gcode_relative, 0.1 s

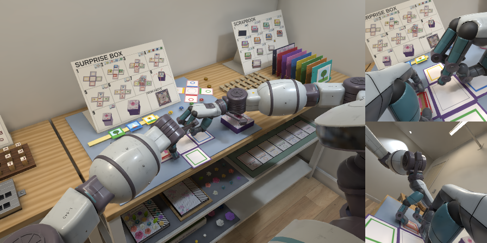R 741 -19 885, 19 68 -71, 17 69 71, 0, tips 33 53 104, 26 60 154, 8 54 93. L 746 45 829, 1 -24 -97, -100 5 -2, 26, tips 24 -26 133, 25 -91 135, 8 -54 86. Base. Camera 106 455 1548, 64 -47 -61, -60 -80 0

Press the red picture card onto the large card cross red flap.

T1 G91 G1 X0.6 Y7.1 Z-3.5
T2 G91 G1 X0.0 Y0.0 Z0.0 A0.0 B0.0 C0.0 S10.7
